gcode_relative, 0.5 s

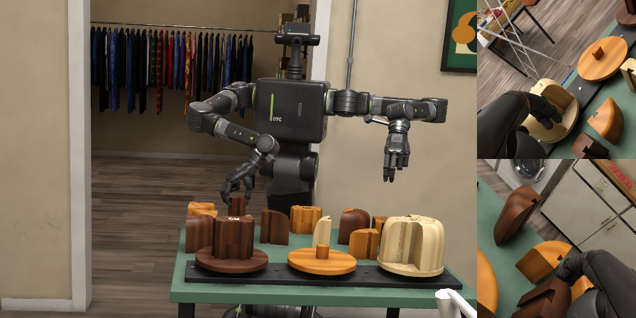R 471 -73 118, 0 0 -100, 51 -86 0, 43, tips 15 17 124, 24 75 125, 6 75 125, -9 39 60, -20 39 54. L 421 421 259, 0 1 -100, -100 -1 0, 61, tips 16 -9 124, 24 -85 126, 6 -85 125, -10 -40 66, -22 -39 60. Base. Camera 2156 433 623, -94 -28 -20, -30 95 5

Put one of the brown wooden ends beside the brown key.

T1 G91 G1 X-2.5 Y-55.3 Z97.3 A-0.1 B0.2 C2.2 S28.7
T1 M100 (ring) -0.8 0.8 -1.8
T1 M100 (little) -0.6 1.1 -1.4
T2 G91 G1 X-0.3 Y0.5 Z0.2 A0.0 B0.0 C0.0 S61.3
